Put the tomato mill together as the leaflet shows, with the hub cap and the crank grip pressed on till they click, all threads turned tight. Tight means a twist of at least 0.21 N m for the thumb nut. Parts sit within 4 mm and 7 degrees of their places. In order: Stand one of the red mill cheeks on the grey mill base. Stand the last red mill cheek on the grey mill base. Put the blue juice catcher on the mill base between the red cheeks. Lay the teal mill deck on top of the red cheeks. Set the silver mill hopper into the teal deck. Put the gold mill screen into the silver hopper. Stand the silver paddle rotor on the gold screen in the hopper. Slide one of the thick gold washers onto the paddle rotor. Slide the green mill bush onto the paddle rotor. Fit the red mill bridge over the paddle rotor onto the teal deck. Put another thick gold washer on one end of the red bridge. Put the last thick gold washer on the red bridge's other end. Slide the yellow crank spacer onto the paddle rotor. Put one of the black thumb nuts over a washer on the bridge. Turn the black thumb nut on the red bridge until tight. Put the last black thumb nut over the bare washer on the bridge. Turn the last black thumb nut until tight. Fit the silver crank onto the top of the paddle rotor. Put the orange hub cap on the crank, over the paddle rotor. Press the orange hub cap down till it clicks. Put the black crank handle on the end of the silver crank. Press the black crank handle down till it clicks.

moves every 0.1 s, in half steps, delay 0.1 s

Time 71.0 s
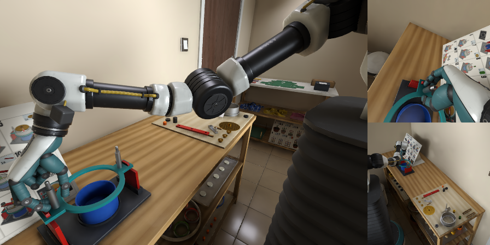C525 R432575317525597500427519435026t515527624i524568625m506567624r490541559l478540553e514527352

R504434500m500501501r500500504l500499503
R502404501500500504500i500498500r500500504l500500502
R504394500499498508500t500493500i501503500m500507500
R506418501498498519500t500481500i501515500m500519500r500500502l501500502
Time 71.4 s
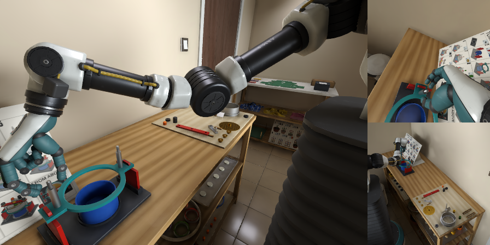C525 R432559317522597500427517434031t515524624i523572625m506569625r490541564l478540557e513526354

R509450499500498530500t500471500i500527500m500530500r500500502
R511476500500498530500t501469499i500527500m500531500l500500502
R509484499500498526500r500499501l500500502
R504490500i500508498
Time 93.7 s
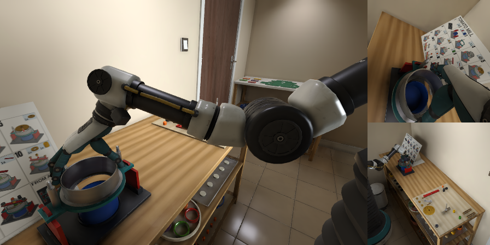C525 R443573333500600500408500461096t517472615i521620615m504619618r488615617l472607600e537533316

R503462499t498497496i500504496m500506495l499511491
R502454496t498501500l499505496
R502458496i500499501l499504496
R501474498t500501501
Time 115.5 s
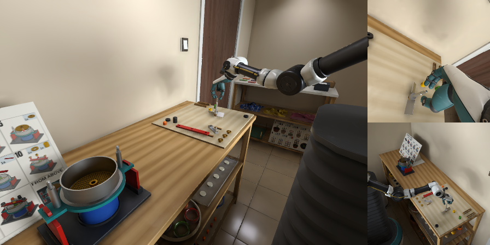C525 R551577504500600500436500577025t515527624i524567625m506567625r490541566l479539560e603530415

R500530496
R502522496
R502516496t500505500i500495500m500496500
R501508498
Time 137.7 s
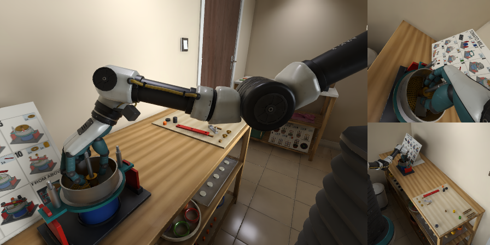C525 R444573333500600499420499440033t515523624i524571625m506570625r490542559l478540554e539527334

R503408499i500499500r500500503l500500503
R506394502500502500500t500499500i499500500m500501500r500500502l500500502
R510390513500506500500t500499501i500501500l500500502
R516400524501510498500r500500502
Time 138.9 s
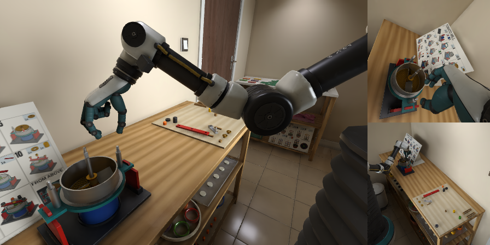C525 R452552348499600500409499458035t515522625i524572626m506571625r490540566l478539559e543533340

B500499499
B500492491
B501480476
R502498505500502500500 B501466461
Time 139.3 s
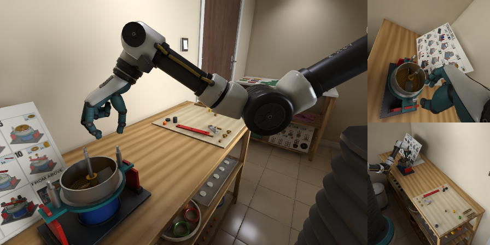C525 R453552351500600500409500460035t515522625i524572626m506571625r490540566l478539559e545532345

B500458451
B500455449
R506496502 B500461455
B501472468
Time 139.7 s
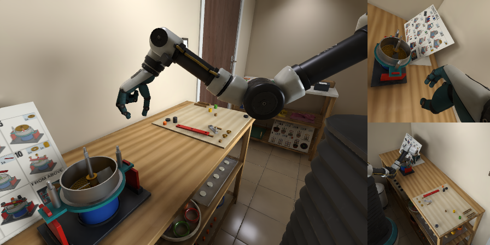C525 R465552391500600500404500474035t515522625i524572626m506571625r490540566l478539559e556533371

B500487484
B502491487
B504481475
B508466457
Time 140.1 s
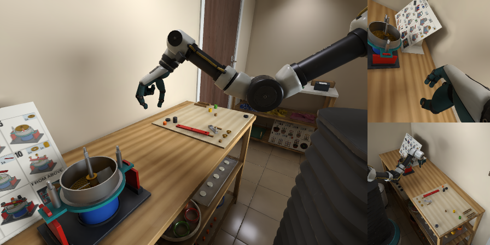C525 R471551403500600501402500479035t515522625i524572626m506571625r490540566l478539559e560532379

B509456446
B510453444
B508460453
B506475470
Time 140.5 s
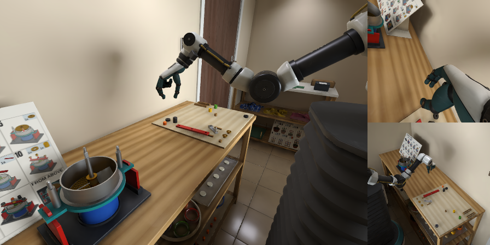C525 R490553445500600500400500494035t515522625i524572626m506571625r490540566l478539559e574533406

B503489485
B505489484
B510477468
B516463452
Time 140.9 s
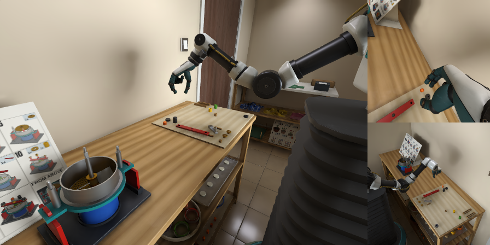C525 R497551455500600501400500500035t515522625i524572626m506571625r490540566l478539559e579532414

B519455444
B518457448
B514467461
B507483479
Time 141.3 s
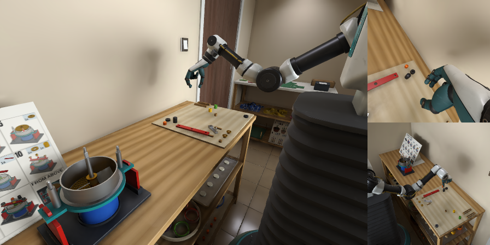C525 R521553495500600499401500516035t515522625i524572626m506571625r490540566l478539559e594533438

B505491486
B510486477
B520474459
B526464447
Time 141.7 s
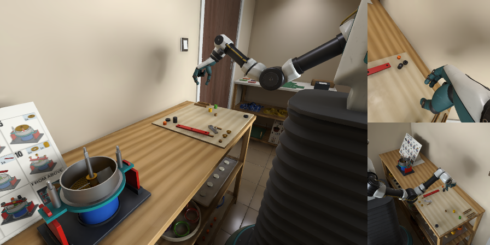C525 R529550502500600502402500521035t515522625i524572626m506571625r490540566l478539559e600532446

B528460444
B523466453
B515479470
hold
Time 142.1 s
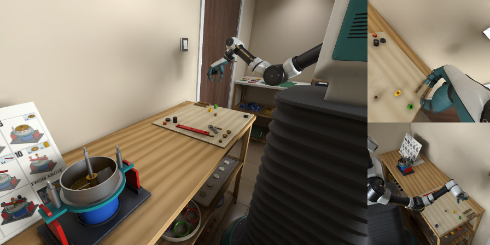C525 R557554540499600499407500537035t515522625i524572626m506571625r490540566l478539559e615533465

hold
hold
hold
hold
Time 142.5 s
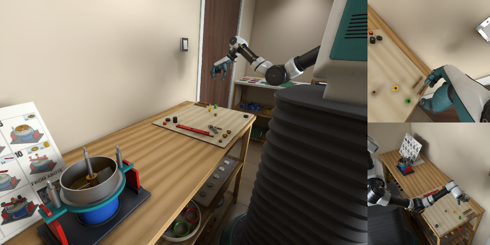C525 R555551534500600501407500536035t515522625i524572626m506571625r490540566l478539559e614533464

hold
hold
hold
hold
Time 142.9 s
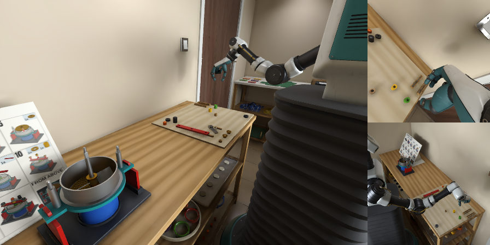C525 R556552537500600500407500537035t515522625i524572626m506571625r490540566l478539559e614533465

hold
R501522507500498500500
R502550516500496500500
R503570514
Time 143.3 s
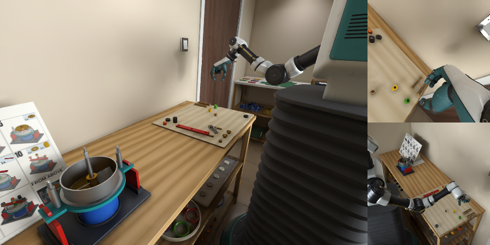C525 R556555537500600500407500536035t515522625i524572626m506571625r490540566l478539559e615533465

R501572507500498500500
R502574501
R500568500
R501570498
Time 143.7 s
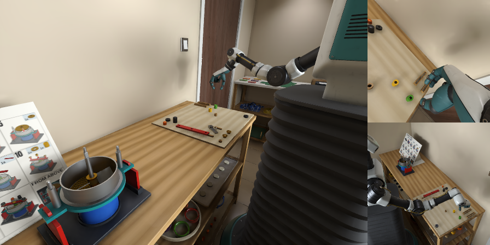C525 R556571539500600500406500534035t515522625i524572626m506571625r490540566l478539559e617535464

R501568498
R501562498
R501550498
R499528497
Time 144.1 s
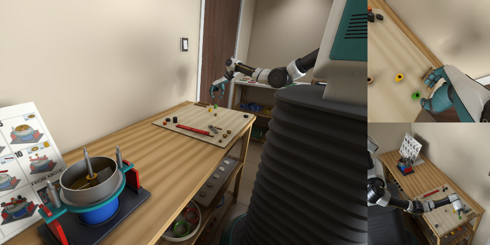C525 R556586540500600500406500534035t515522625i524572626m506571625r490540566l478539559e618536464

hold
hold
hold
R501516498500498500500
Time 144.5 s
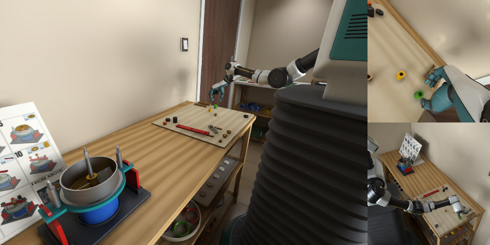C525 R556588540500600500406500534035t515522625i524572626m506571625r490540566l478539559e618536464

R500534500
R501536498
R499528497503500499500
R500522496
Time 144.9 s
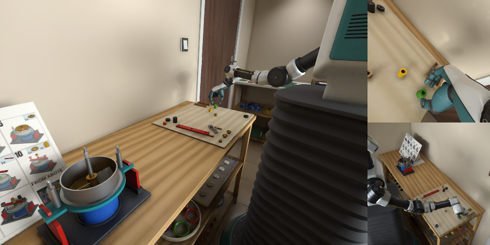C525 R556594540500600500406500534035t515522625i524572626m506571625r490540566l478539559e617535465

R500516496t500506500i500494500m500496501
R501508498
R501502498t500506500i500494500m500495500
Rt500505500i500494500m500494500
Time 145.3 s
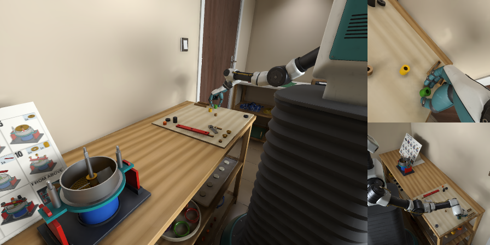C525 R556598540500600501406500534025t515527625i524567626m506568626r490540566l478539559e617534465

Rt500505500i500494500m500494500
Rt500505500i500494500m500494500
Rt500501500i500498500m500494500
Rt500504499i499497499m500498499
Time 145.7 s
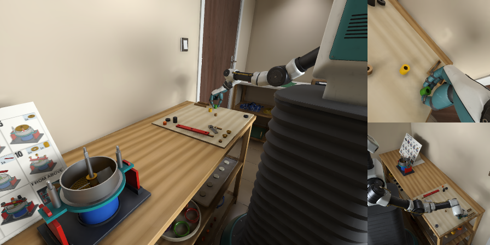C525 R556598540500600501406500534016t515530625i524561626m506562626r490540566l478539559e617534465

Rt501509497i499496498m500498498r500500499l500500499
Rt501513496i499495498m500497497r500500497l501500497
R499494497t501510497m500496498
R499478497r500500497l501501497
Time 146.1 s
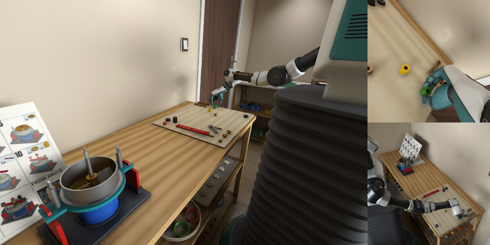C525 R556598540500600501406500534014t515532624i524561625m506562625r490540563l479539557e617534465

R499456497r500500497
R501430498r500500497l500500498
R500410496r500500497l500500498
R493394495500498500500t501510497i499494498m500495498r500500497l500500498
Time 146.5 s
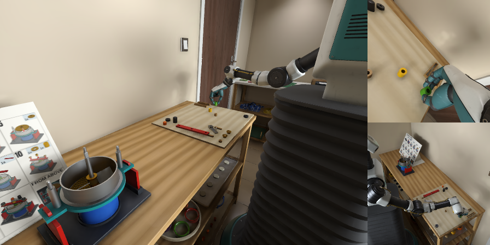C525 R556588540500600501406500534015t515532624i524561625m506562625r491540560l479540555e618536464

R487392490500496500500t501511497m500494498l500501498
R477392488500492500500t501512497r499501498l500501498
R469398482498490499500
R458398477498486499500t502512497r500501499l500501499
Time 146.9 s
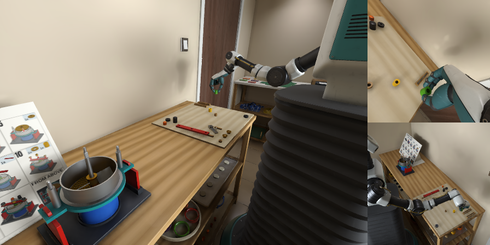C525 R553567538500600501405500530014t515532624i524560625m506562625r490540557l479541552e613532465

R451406472500484500500
R444412469500482500500r500502499
R440420468500480500500
R445430470500482500500
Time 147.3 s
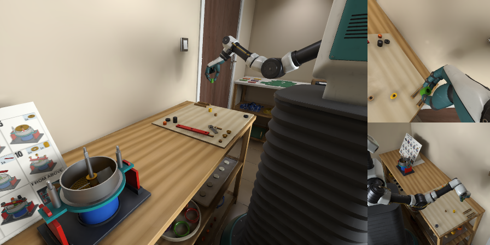C525 R542548533500600501402500518014t515532624i524561625m506562625r490542556l478542551e604521466

R460448476500486500500
R478470486
hold
R500496496
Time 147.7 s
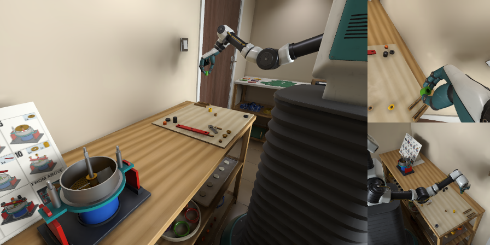C525 R535540529500600501401500510014t515532624i524561625m506562625r490542556l478542551e601515467

hold
B500500501
B498503510
B494508527
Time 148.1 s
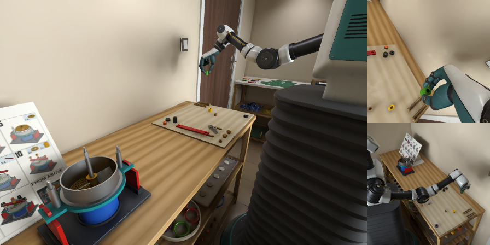C525 R535540529500600501401500510014t515532624i524561625m506562625r490542556l478542551e600515466

B489514545
B486517558
B485519562
B486517558
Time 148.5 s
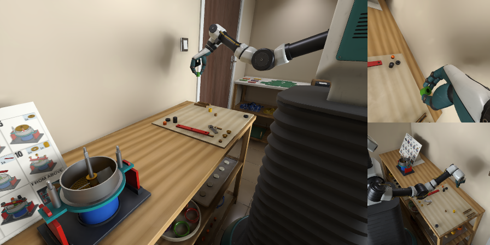C525 R514540508500600500400500497014t515532624i524561625m506562625r490542556l478542551e586516453

R505498504 B489514547
B493508530
B497504514
B498505516
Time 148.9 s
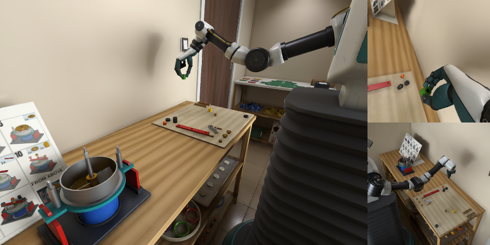C525 R499539488500600501401500485014t515532624i524561625m506562625r490542556l478542551e578515445

B496511531
B493518550
B490523560
B490523561
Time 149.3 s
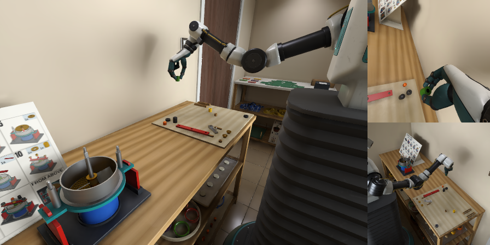C525 R486540471500600500403500475014t515532624i524561625m506562625r490542556l478542551e567515431

B491520554
B493515541
B496508522
B499504513
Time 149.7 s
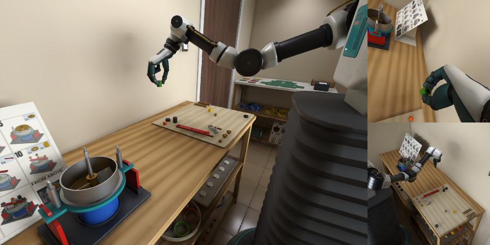C525 R471539441500600501408500461014t515532624i524561625m506562625r490542556l478542551e559515418

B499507521
B498514539
B497521554
B496524561
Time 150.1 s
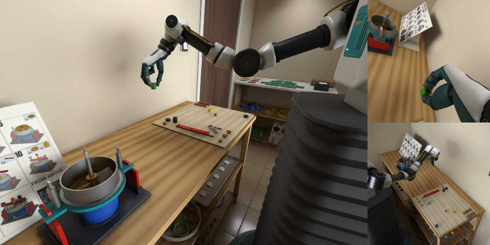C525 R464540428500600500411500454014t515532624i524561625m506562625r490542556l478542551e551515407

B496523559
B497519550
B498513534
B499506516
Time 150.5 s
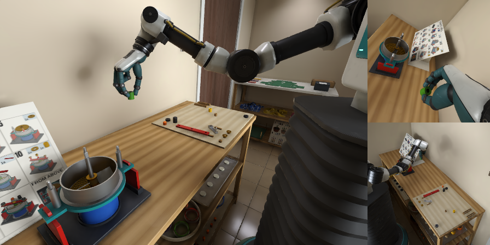C525 R453539390500600501420500440014t515532624i524561625m506562625r490542556l478542551e543516389

B500505514
B501510528
B502517547
B502522558
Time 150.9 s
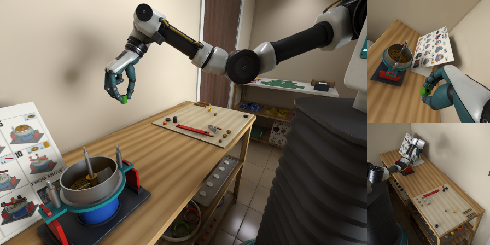C525 R450540379499600500424499435014t515532624i524561625m506562625r490542556l478542551e539515379

B502524562
B502523558
B502518545
B501510527
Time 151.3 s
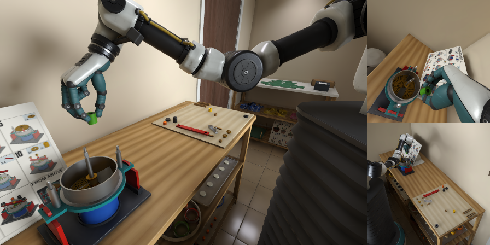C525 R443540338500600501436500423014t515532624i524561625m506562625r490542556l478542551e532516357

hold
hold
hold
hold
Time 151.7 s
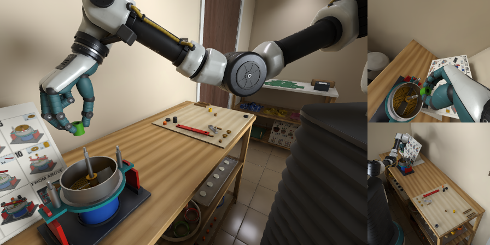C525 R444540333500600500438500421014t515532624i524561625m506562625r490542556l478542551e532516355

hold
hold
hold
hold
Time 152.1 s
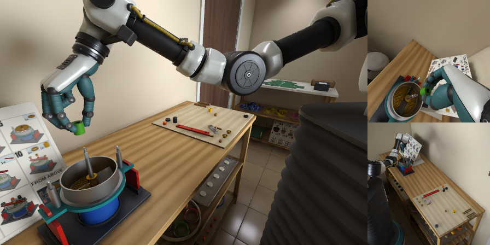C525 R443540333500600500438500421014t515532624i524561625m506562625r490542556l478542551e532515355

hold
R504508500
R505520498498500499500
R505526498
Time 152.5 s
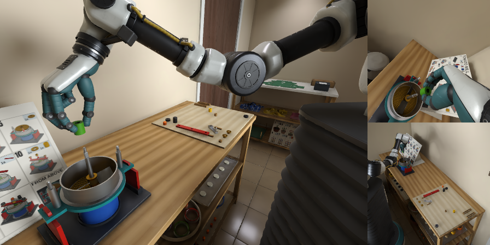C525 R444542333500600500438500421014t515532624i524561625m506562625r490542556l478542551e532517355

R503522499
R503512497
hold
hold
